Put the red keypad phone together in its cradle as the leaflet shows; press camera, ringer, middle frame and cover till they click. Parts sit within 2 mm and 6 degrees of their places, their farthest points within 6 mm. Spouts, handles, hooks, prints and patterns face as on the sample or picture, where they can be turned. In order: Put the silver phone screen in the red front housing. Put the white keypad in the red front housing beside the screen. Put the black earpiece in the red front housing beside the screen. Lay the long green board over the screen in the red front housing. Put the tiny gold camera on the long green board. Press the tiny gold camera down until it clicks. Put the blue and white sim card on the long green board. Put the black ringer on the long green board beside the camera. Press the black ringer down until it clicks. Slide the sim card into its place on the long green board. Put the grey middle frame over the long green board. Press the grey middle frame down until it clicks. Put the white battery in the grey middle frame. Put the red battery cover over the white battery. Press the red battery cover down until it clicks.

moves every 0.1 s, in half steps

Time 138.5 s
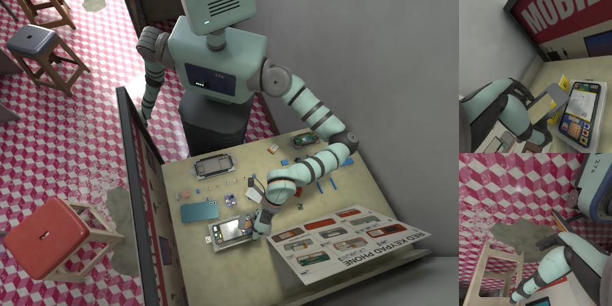C565 R369822415428527436547587484081t513490603i518589604m503590605e420722453 L534695279491600501522501598027t513488591i513434592m505463555e606661340

L540512600504500502500
L550516593504496502500
L563518584502492501500
L574520576502490501500
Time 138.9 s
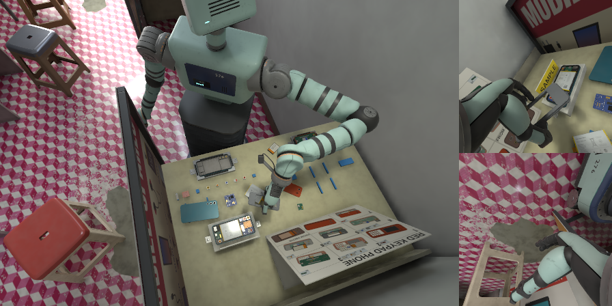C565 R369822415428527436547587484081t513490603i518589604m503590605e420722453 L543698296490599501520501598027t513488591i513434592m505463555e619647357

L579522565502488501500
L581524557502488501500e457322561
L585524555502486501500
L592522549502484501500
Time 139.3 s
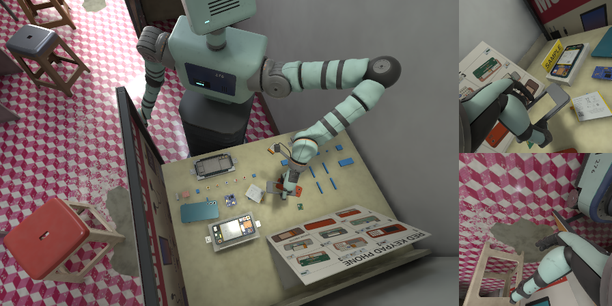C565 R369822415428527436547587483081t513490603i518589604m503590605e420722453 L560703310489599500511501599027t513488591i513434592m505463555e614613371

L594524548503484499500
L594524548503484499500
L594524548500484500500
L593524547500484500500
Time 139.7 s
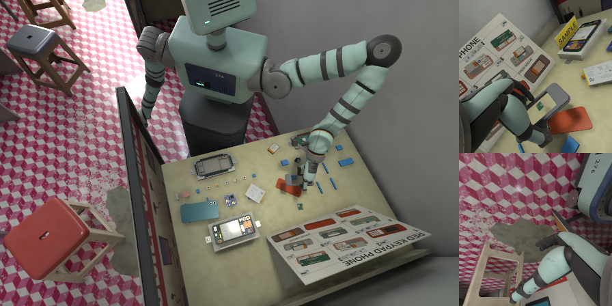C565 R369822415428527436547587484081t513490603i518589604m503590605e420722453 L583709322488599499497501600027t513488591i513434592m505463555e613608383

L591524546501484498500
L589522546501484498500
L576520539501488498500
L563516531501490498500
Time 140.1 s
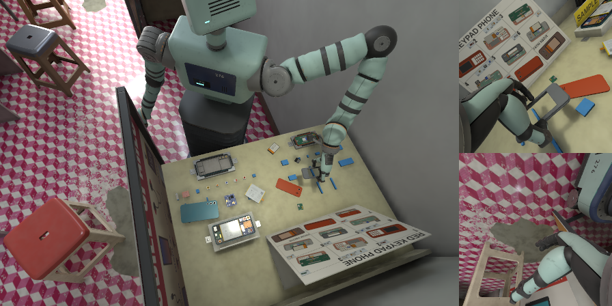C565 R369822415428527436547587483081t513490603i518589604m503590605e420722453 L602715332487599498485500599027t513488591i513434592m505463555e616611396

L543512521501492498500
L524506514
L513500506501498498500
hold
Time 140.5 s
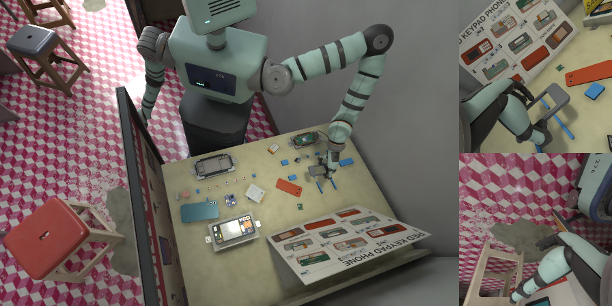C565 R369822415428527436547587483081t513490603i518589604m503590605e420722453 L609717335488599497481500598027t513488591i513434592m505463555e617613400

hold
hold
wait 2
L498498499
L496498498
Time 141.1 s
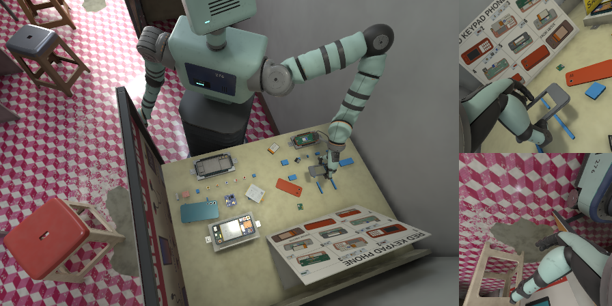C565 R369822415428527436547587483081t513490603i518589604m503590605e420722453 L609717335488599498481500598027t513488591i513434592m505463555e617613399

hold
hold
hold
B497498502
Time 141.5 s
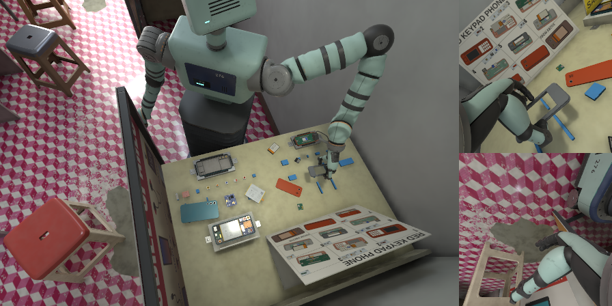C565 R369822415428527436547587484081t513490603i518589604m503590605e420722453 L609717335488599498481500598027t513488591i513434592m505463555e617613399

B488491507
B476481514
B466473520
B460469523
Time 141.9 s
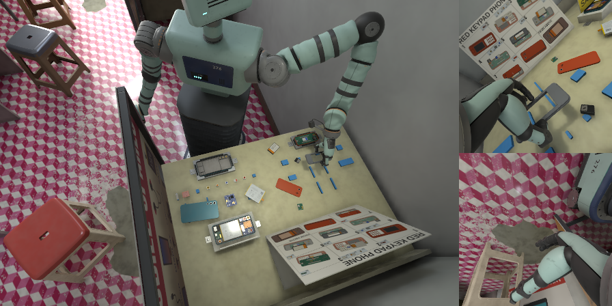C565 R364822422431527433548587486081t513490603i518589604m503590605e414722461 L607717354488599497476500597027t513488591i513434592m505463555e613613416

B459468524
B462471522
B471477517
B483486510
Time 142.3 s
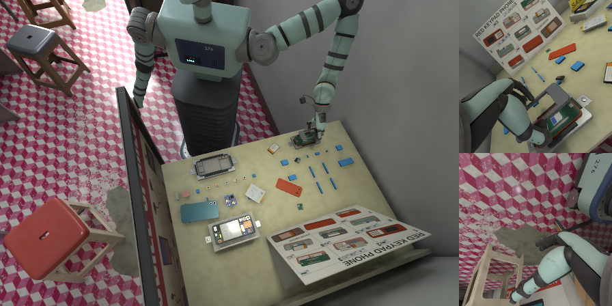C565 R357822432435527428549587488081t513490603i518589604m503590605e404722475 L604716379489599496471501596027t513488591i513434592m505463555e606613441

hold
hold
Lt499495498i501505499m500499499
hold
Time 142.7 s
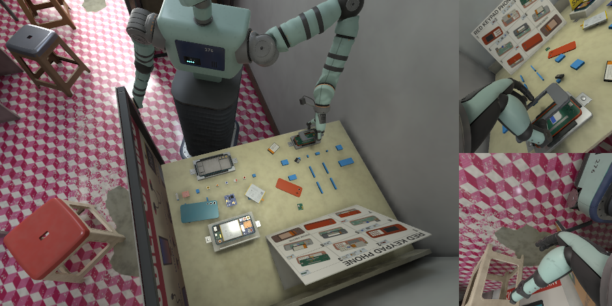C565 R357822431435527429548587489081t513490603i518589604m503590605e403722476 L604717378488599497471500596027t513487591i513434592m505463554e605613443

hold
hold
hold
hold
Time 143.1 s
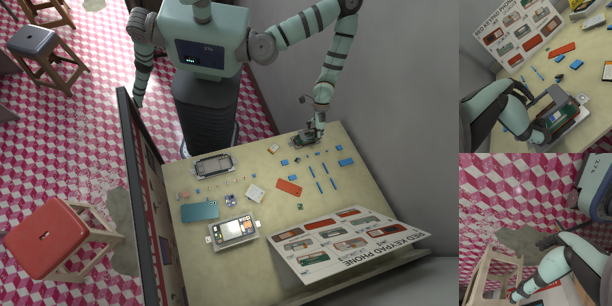C565 R357822432435527428549587489081t513490603i518589604m503590605e403722476 L604717379489599496471500596026t513486590i513433592m505462554e605613443

hold
hold
L497510501
L495524497
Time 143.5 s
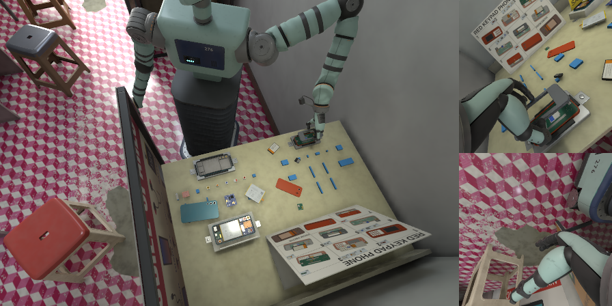C565 R357822432435527429549587489081t513490603i518589604m503590605e403722476 L604718378488599496471500596026t513486590i513433592m505462554e606614443

L496532495
L498532496t500498500
L498522499
L499512502
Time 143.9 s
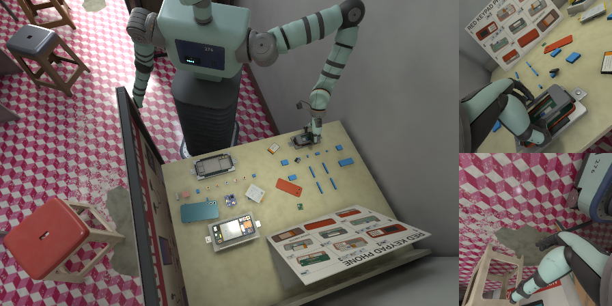C565 R357822432435527429548587489081t513490603i518589604m503590605e403722476 L603725377488599496471500596026t512487591i514434592m505462554e609620440

hold
hold
hold
L501498503499500502500
L502502504498498506500
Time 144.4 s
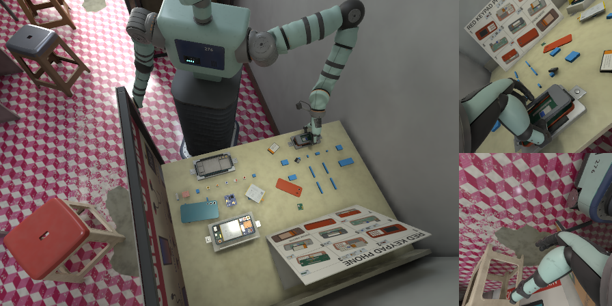C565 R357822432435527429549587489081t513490603i518589604m503590605e403722476 L603726378488599496471500596026t512487591i514435592m505462554e609621440

L501506506498496506500
L500508504498498506500
L501506503
L499504502
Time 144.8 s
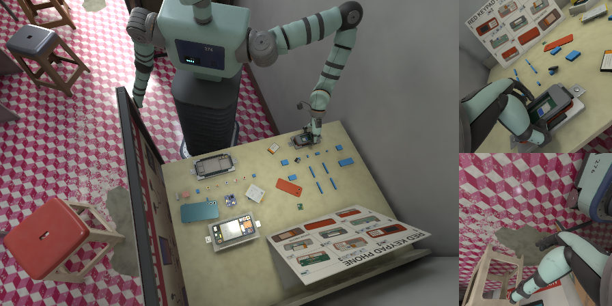C565 R357822432435527428548587489081t513490603i518589604m503590605e403722476 L604728379484599495469500595026t512487591i514435592m505462554e610623442

hold
hold
hold
Lt500498499i500502499
Lt500499500i500501500
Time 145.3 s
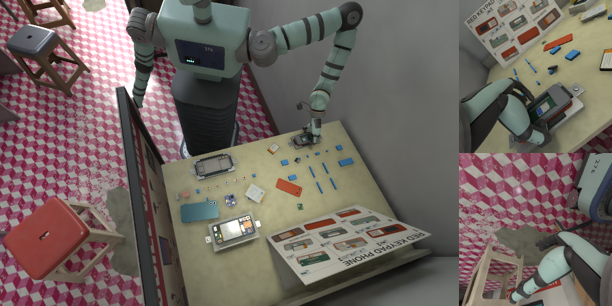C565 R357822432435527429548587489081t513490603i518589604m503590605e403722476 L603728379484599495469500595026t512487591i514435592m505462554e610624442

Lt499501500i500499500
Lt500502500i500498500
Lt500503500i500497500
Li499496500m500501504
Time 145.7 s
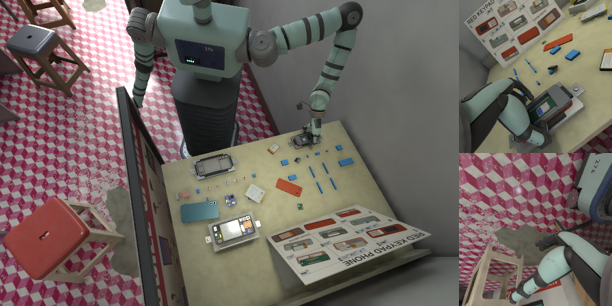C565 R357822432435527429548587489081t513490603i518589604m503590605e403722476 L603728379484599495469500595030t512490591i513432592m505462554e610624442

Lt500502500m500500505
Lm500500505
L500494500m500500505
L500488500m500501504
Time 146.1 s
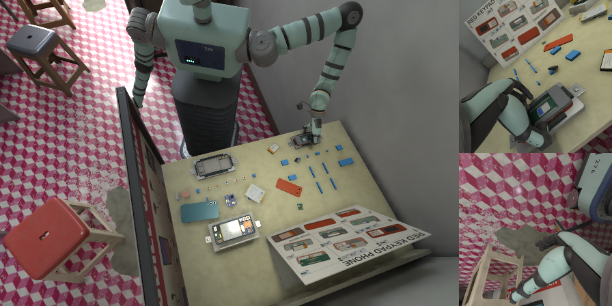C565 R357822432435527429548587489081t513490603i518589604m503590605e403722476 L604728379484599495469500595032t512491591i513430592m505463560e610624442

L499484502t501495500i501506500
L499484502t501490500i501511500
L500488500t500498500i500502500
Lt500500499i500501500
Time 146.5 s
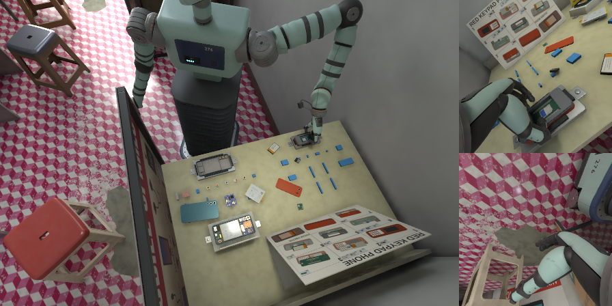C565 R357822432435527429549587489081t513490603i518589604m503590605e403722476 L604725379484599495469500595023t513485591i513436592m505464562e609622443

Lt501499500i501503500
Lt501497500i501505500
L499498502
Lt500497500
